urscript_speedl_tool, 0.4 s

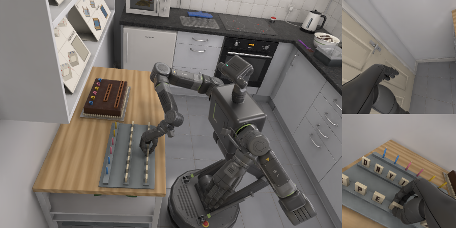R 3 955 828, -3 98 -21, -100 -3 -3, 4, tips 15 36 125, 24 56 125, 6 56 126, -10 40 66, -21 40 59. L 253 741 491, 0 100 1, 75 0 66, 96, tips 15 12 123, 21 -106 124, 4 -106 125, -13 -107 122, -28 -104 102. Base. Camera 999, 8 64 76, 99 -12 0

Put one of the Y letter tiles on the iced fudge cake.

speedl(in_tool([-0.023, 0.028, -0.111, 0.00, 0.00, 0.00]), a=5) # right
rq_move(255) # right
set_thumb([0.003, 0.014, -0.007]) # right
set_index([0.000, -0.008, -0.004]) # right
set_middle([0.000, -0.009, -0.005]) # right
set_ring([0.000, -0.001, -0.009]) # right
set_little([0.000, 0.000, -0.006]) # right
speedl(in_tool([-0.001, 0.000, 0.000, 0.00, 0.00, 0.00]), a=5) # left
rq_move(0) # left
set_thumb([0.000, 0.000, 0.000]) # left
set_index([0.000, 0.000, 0.000]) # left
set_middle([0.000, 0.000, 0.000]) # left
set_ring([0.000, 0.000, 0.000]) # left
set_little([0.000, 0.000, 0.000]) # left
set_base([0.000, 0.000, 0.000])
